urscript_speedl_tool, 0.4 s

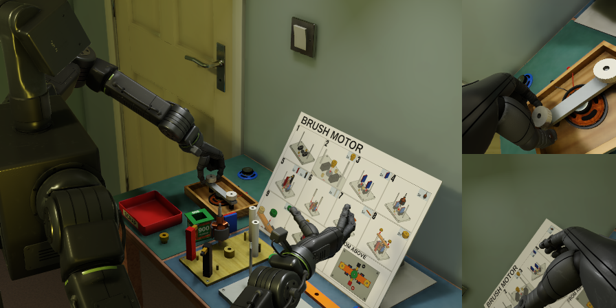R 166 634 1020, -2 -16 99, 100 -1 2, 81, tips 13 -10 103, 18 89 104, 3 90 105, -11 90 102, -24 88 86. L -51 831 1498, -3 100 -1, -81 -3 -59, 22, tips 13 -16 104, 13 -63 105, 5 -37 61, -8 -34 53, -19 -33 47. Base. Camera 884, 0 45 89, 100 0 0

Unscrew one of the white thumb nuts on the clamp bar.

speedl(in_tool([0.000, 0.000, 0.000, 0.00, 0.00, 0.00]), a=5) # right
rq_move(0) # right
set_thumb([0.000, 0.000, 0.000]) # right
set_index([0.000, 0.000, 0.000]) # right
set_middle([0.000, 0.000, 0.000]) # right
set_ring([0.000, 0.000, 0.000]) # right
set_little([0.000, 0.000, 0.000]) # right
speedl(in_tool([-0.002, 0.000, 0.001, -0.02, -0.02, 1.50]), a=5) # left
rq_move(187) # left
set_thumb([0.000, 0.000, 0.000]) # left
set_index([0.000, 0.000, 0.000]) # left
set_middle([0.000, 0.000, 0.000]) # left
set_ring([0.000, 0.000, 0.008]) # left
set_little([0.000, 0.000, 0.000]) # left
set_base([0.000, 0.000, 0.000])
